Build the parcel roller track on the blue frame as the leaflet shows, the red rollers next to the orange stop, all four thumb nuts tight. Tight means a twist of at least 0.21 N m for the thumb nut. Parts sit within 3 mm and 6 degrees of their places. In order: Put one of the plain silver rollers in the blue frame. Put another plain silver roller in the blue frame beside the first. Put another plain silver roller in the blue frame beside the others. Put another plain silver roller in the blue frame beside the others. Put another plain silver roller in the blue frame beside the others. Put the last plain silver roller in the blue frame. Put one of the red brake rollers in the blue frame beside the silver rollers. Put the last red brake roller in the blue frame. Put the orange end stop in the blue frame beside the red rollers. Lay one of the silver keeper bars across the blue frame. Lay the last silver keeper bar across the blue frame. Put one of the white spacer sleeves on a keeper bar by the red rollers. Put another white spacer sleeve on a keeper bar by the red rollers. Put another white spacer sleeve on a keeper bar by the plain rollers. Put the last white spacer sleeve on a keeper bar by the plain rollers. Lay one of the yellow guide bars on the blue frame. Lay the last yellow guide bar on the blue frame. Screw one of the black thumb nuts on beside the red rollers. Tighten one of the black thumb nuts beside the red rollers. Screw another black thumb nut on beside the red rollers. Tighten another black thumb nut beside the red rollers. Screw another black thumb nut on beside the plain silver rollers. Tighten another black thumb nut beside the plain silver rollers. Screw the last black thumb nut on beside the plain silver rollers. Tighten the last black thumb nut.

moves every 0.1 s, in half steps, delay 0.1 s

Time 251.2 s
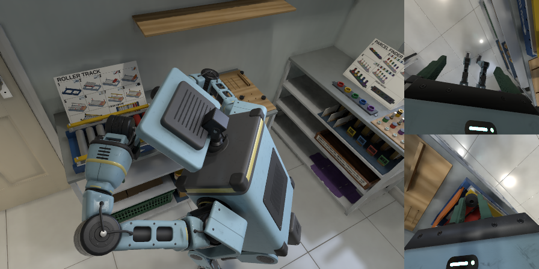C549 R469751473500600500482500402028e524710525 L449706385500600501531500595110e447670311

R500508500
R500504500
hold
hold
R500502500500542500507
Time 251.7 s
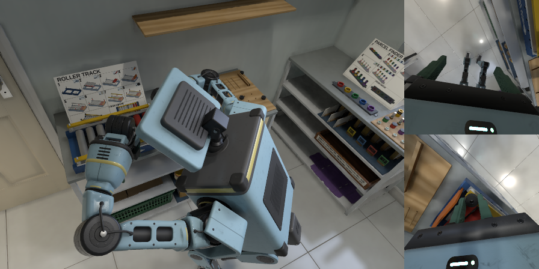C549 R469751472500600500479500402028e524711525 L449706385500600501531499595110e447670311

R500502500500586500500
R500502500500604500500e502494501
R500502500500604500500
R500502500502604501500
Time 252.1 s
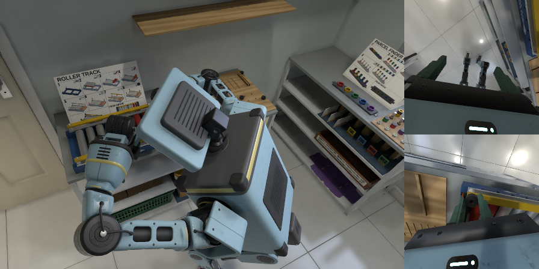C549 R469751472500600500418500443029e524710525 L449706385500600501531499595110e447670311

R502502501502604501500
R502502501500604500500
R502502501500604500500e502498501
R502502501500604500500
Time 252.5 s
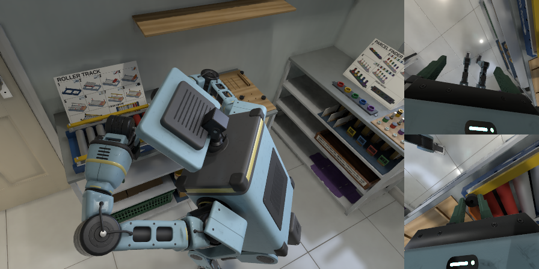C549 R469751472499600500400499507029e524710525 L449706385500600501531499595110e447670311

R502502501500606500500
R502502501500604500500e502492501
R504502502500604500500
R504502502500604500500
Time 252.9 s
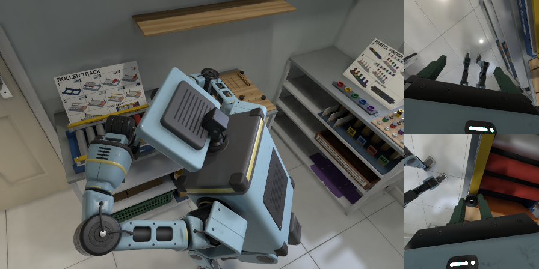C549 R469751472499600500441499581029e524709526 L449706385500600501531499595110e447670311

R504502502500604500500
R504502502501604498500
R504502500499604497500e500494500
R504502500499604497500
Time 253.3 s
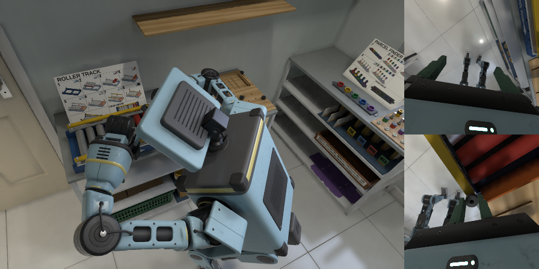C549 R469752472499600500505500600029e524709526 L449706385500600501531499595110e447670310

R504502500500604500500
R504502500500604500500
R503502499498604499500
R503502499498604499500e500496500
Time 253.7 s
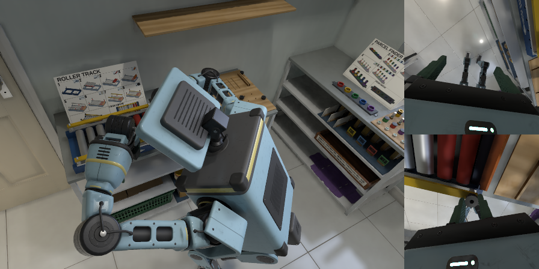C549 R469752473499600500573501568029e524709526 L449706385500600501531499595110e447670311

R503502499498604499500
R503502499498604499500
R503502499500604500500
R503502499500606500500e502494501
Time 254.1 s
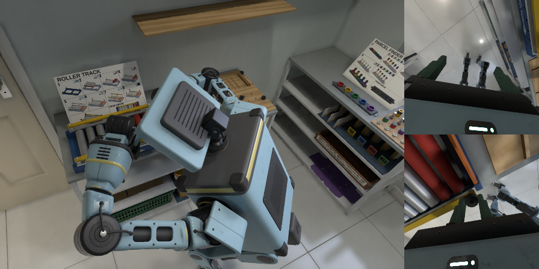C549 R469752473499600500599501488029e524709526 L449706385500600501531500595110e447670311

R503502499498598499500
R501502498498560499500
R501502498500522500500
hold
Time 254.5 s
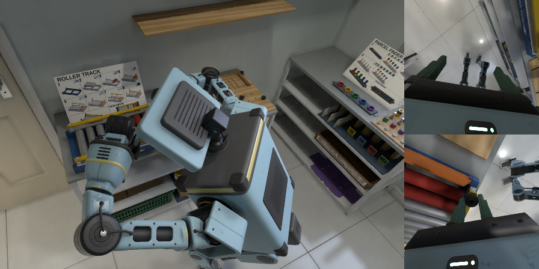C549 R469752473499600500588501453029e524708526 L449706385500600501531500595110e447670311

hold
R500500500500500500500
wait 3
R501502498501452498510
R501502498501406498507
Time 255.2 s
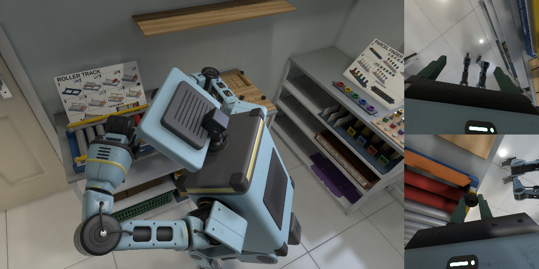C549 R469752472500600500597500474039e524708526 L449706385500600501531500595110e447670311

R500502500500390500500
R500500500500388500500e500502500
R500500500500388500500
R498500499500388500500
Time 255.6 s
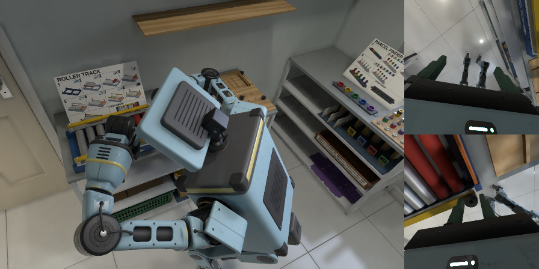C549 R469752472499600500590500544036e524709526 L449706385500600501531500595110e447670311

R500500500500388500500e502498501
R500500500500388500500
R500500500500388500500
R500500500500388500500
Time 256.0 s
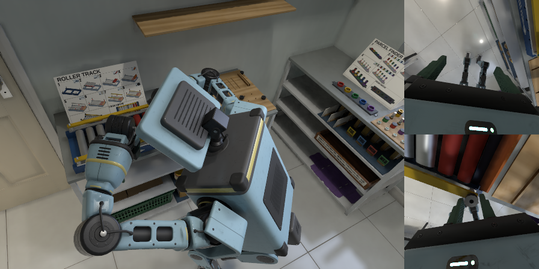C549 R469752472499600500528500596036e524710526 L449706385500600501531500595110e447670311

R500500500500388500500e500498500
R500500500500388500500
R500500500500388500500
R500500500500386500500
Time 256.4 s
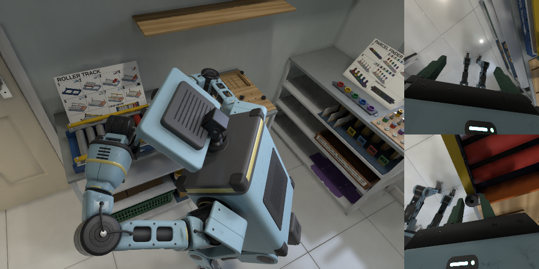C549 R469752472499600500448500585036e524710526 L449706385500600501531500595110e447670311

R500500500500388500500e502498501
R500500500500388500500
R500500500500388500500
R500502500500388500500
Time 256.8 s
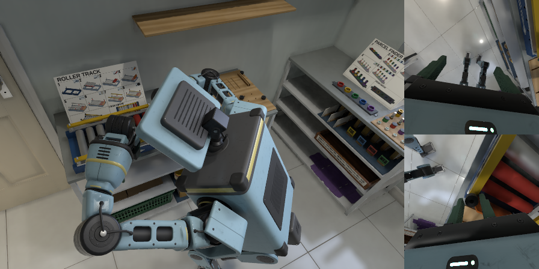C549 R469752472499600500400499508036e524710526 L449706385500600501531500595110e447670311

R500500500500388500500
R500498500500388500500e500496500
R500500500500388500500
R500500500500388500500
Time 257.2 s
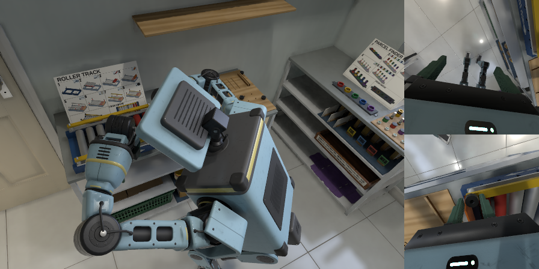C549 R469752472499600500427499432036e524711526 L449706385500600501531500595110e447670311

R500500500500388500500
R500500500500388500500e498498499
R500500500500388500500
R500500500500388500500
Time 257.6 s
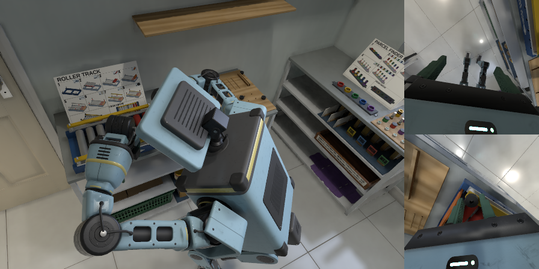C549 R469752472499600499501499400036e524711526 L449706385500600501531500595110e447670311

R500500500502388501500
R500500500502394501500e500498500
R500500500501434498500
R500500500501476498500
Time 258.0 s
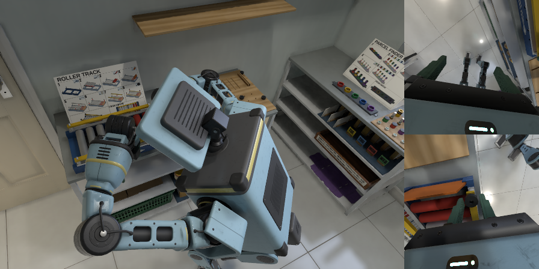C549 R469752472500600500557500418036e524711525 L449706385500600501531500595110e447670311

R500502500500496500500
hold
R500500500500508500490
R500500500500548500500
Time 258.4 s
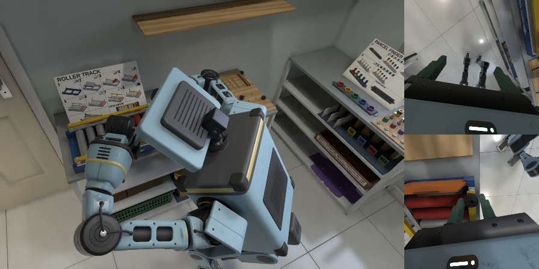C549 R469752472500600500557500418030e524711525 L449706385500600501531500595110e447670311

R500500500500588500500
R500500500500608500500
R500500500500612500500e500494500
R500500500500614500500
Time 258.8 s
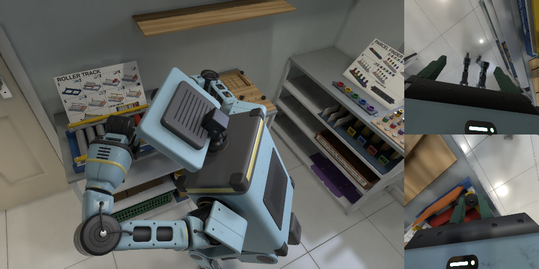C549 R469752472500600500487500401029e524711525 L449706385500600501531500595110e447670311

R500500500500612500500
R500500500500612500500
R500500500500612500500e500494500
R500500500500614500500
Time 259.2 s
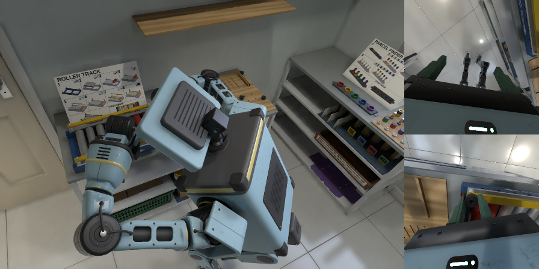C549 R469752472500600500413500451029e524711525 L449706385500600501531500595110e447670311

R500500500500612500500
R500500500500612500500
R500500500500612500500e500496500
R502500501500612500500
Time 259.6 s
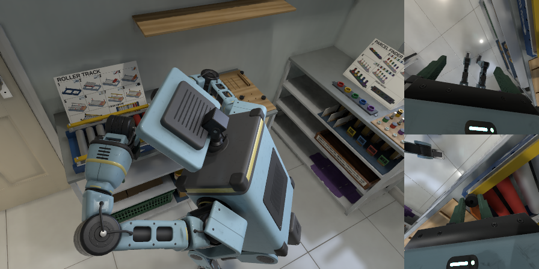C549 R469752472500600500402500522029e524710525 L449706385500600501531500595110e447670311

R502500501500612500500
R502500501500612500500
R502500501500614500500e502496501
R502500501500614500500
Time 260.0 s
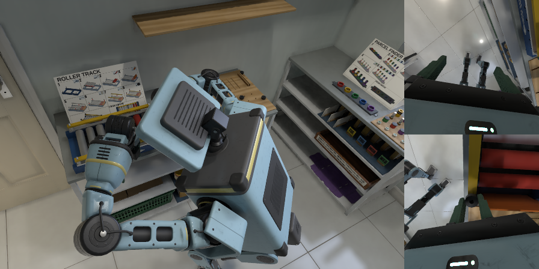C549 R469752472499600500451500587029e524710526 L449706385500600501531500595110e447670311

R502500501500612500500
R502500501500612500500e502494501
R502500501501612498500
R503500499501612498500
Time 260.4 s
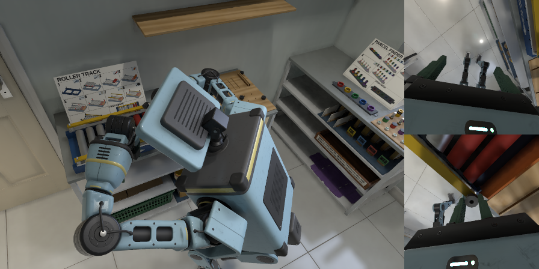C549 R469752473499600500531500595029e524709526 L449706385500600501531499595110e447670311

R503500499500612500500
R503500499500612500500e500496500
R503500499500612500500
R503500499500614500500
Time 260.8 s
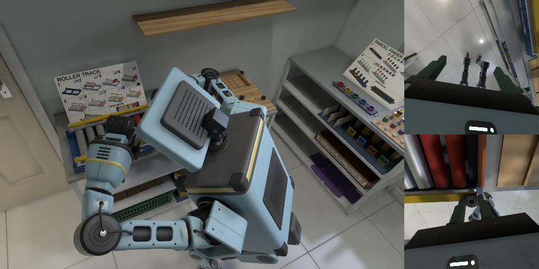C549 R469752473499600500591501541029e524709526 L449706385500600500531500595110e447670310

R501500498498612499500
R501500498498612499500e500494500
R501500498500604500500
R501500498500566500500
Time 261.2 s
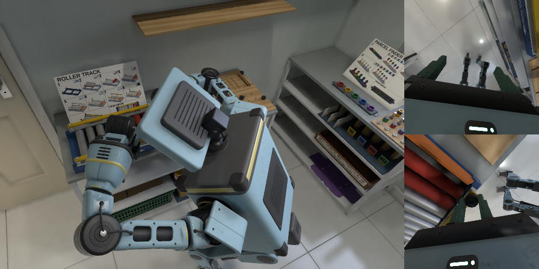C549 R469752473499600500593501462029e524709526 L449706385500600501531500595110e447670311

hold
hold
hold
R501500498500454500510
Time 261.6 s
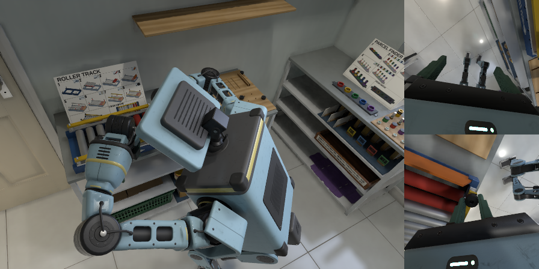C549 R469752473500600500588501453029e524709526 L449706385500600501531500595110e447670311

R501500498500408500507
R500500500500388500500e500500500
R499500502500388500500
R500500500500388500500
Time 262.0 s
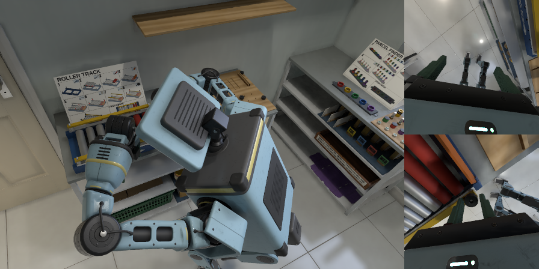C549 R469752472500600500594500535036e524709526 L449706385500600501531500595110e447670311

R500500500500386500500
R500498500500388500500e500498500
R500500500500388500500
R500500500500388500500
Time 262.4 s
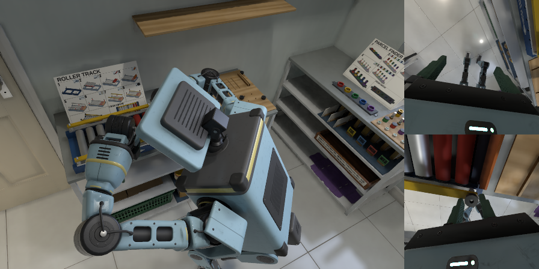C549 R469752472500600500547500588036e524710526 L449706385500600501531500595110e447670311

R500500500500388500500
R500500500500388500500e502498501
R500500500500388500500
R500500500500388500500
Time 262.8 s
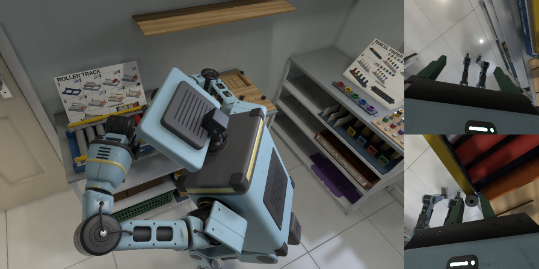C549 R469752472499600500466500594036e524710526 L449706385500600501531499595110e447670311

R500502500500388500500
R500500500500388500500e500498500
R500500500500388500500
R500500500500388500500
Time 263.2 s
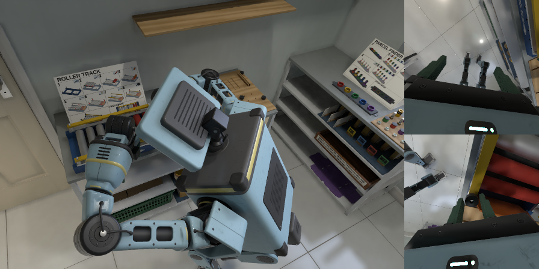C549 R469752472499600500408499539036e524710526 L449706385500600501531500595110e447670310

R500500500500388500500
R500500500500388500500e500498500
R500500500500388500500
R500500500500388500500
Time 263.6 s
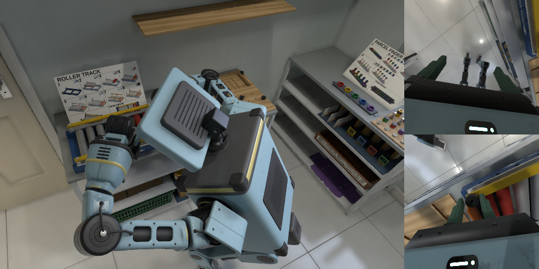C549 R469752472499600500409499458036e524711526 L449706385500600501531500595110e447670311

R500500500500388500500
R500500500500388500500e500498500
R500500500501386498500
R500500500501388498500
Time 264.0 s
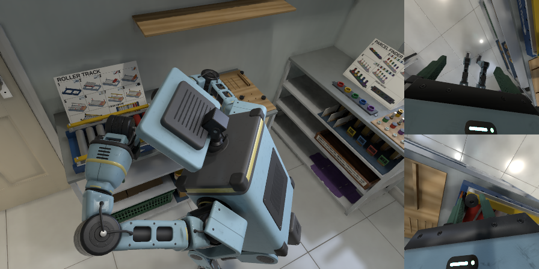C549 R469752473500600500470500405036e524711526 L449706385500600501531500595110e447670311

R500500500500388500500
R500500500500388500500e500498500
R500500500500394500500
R500500500500434500500
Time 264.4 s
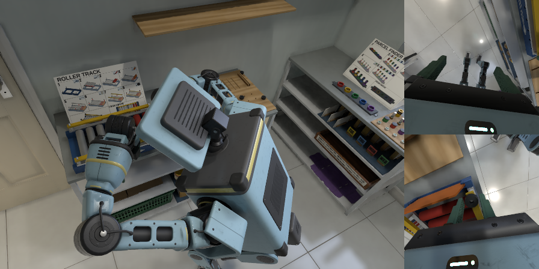C549 R469752472500600500549500413036e524711525 L449706385500600501531500595110e447670311

R500500500500476500500
hold
hold
R500500500500548500490
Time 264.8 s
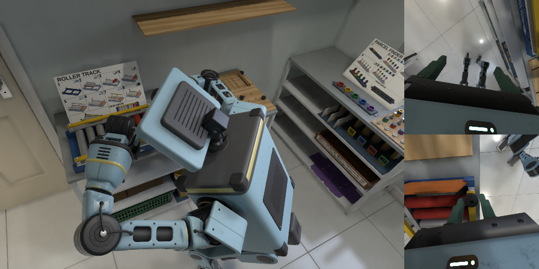C549 R469752472500600500555500417034e524711525 L449706385500600501531500595110e447670311

R500500500500594500500
R500502500500612500500e500496500
R500502500500612500500
R500502500500612500500
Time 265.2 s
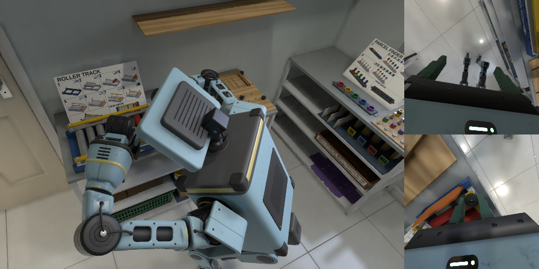C549 R469752472499600500487500401029e524711525 L449706385500600501531500595110e447670311

R500500500500612500500
R500500500500612500500e500494500
R500500500500612500500
R500500500500612500500
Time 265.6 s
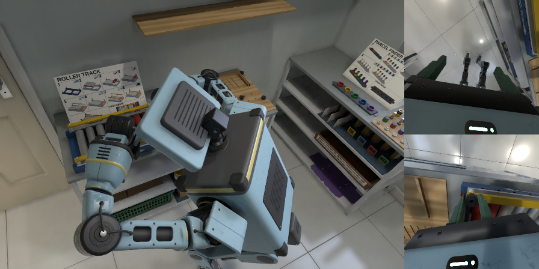C549 R469752472500600500413500451029e524711525 L449706385500600501531500595110e447670311

R500500500500614500500
R500502500500612500500e502496501
R500502500500612500500
R500502500500614500500
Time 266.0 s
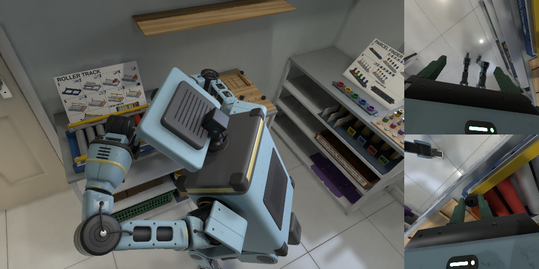C549 R469752472500600500402500521029e524710525 L449706385500600501531499595110e447670310

R502502501500614500500
R502502501500612500500e502496501
R502502501500612500500
R500502500500612500500
